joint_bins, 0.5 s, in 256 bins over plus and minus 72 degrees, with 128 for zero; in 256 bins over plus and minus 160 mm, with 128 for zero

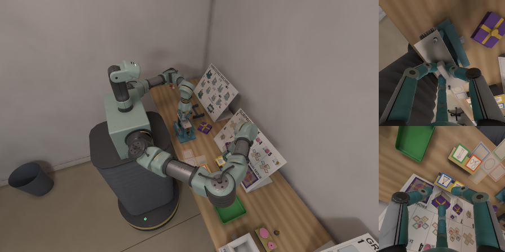R joints 118 58 -112 105 -110 108 100, 463 -339 221, 0 0 -100, 0 100 0, 44, tips 0 -30 146, 26 15 147, -26 15 147. L joints 81 29 -72 126 -134 132 48, 363 94 155, -6 -1 -100, 100 -1 -6, 17, tips 0 16 147, 15 -8 147, -15 -8 147. Torso joints 387. Base. Camera 40 -667 1008, 29 60 -75, 92 -39 4

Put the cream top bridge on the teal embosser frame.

128 128 128 128 128 128 128 79 128 128 128 128 128 128 128 128 128 128 128 128 129 128 128 129 39 128 146 137 132 116 132 124 116 131 128 128 128 128
